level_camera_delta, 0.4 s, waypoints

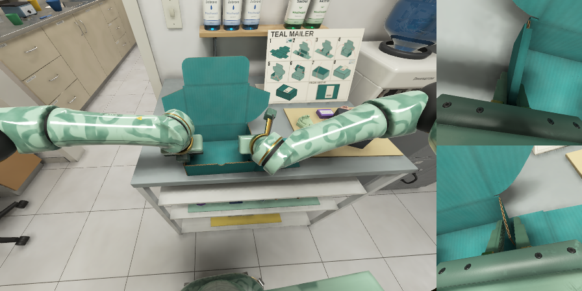R 110 398 367, -4 62 79, 100 0 5, 18. L -102 427 323, -2 91 41, 100 -1 7, 9. Base. Head -8 50. Camera 455, 0 77 64, 100 0 0

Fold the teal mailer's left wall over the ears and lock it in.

R500500500 L499516500500500499499 E500500
